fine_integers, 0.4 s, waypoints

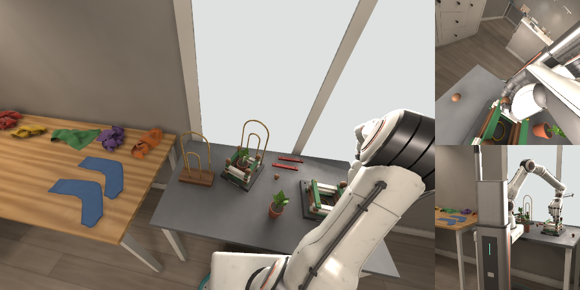R 362 -360 143, -1 0 -100, -99 15 1, 16, tips 20 50 176, 33 85 178, 8 88 178, -14 59 81, -31 59 73. Base. Camera 23 159 792, 71 3 -70, 4 -100 0
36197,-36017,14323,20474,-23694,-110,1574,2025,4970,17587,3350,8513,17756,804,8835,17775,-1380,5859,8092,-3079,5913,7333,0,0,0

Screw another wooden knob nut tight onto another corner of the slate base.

35896,-36346,14441,10547,-29551,-59,129,2328,6866,16986,3205,7597,17452,804,7762,17382,-1462,6101,7957,-3023,5903,7326,11,0,1
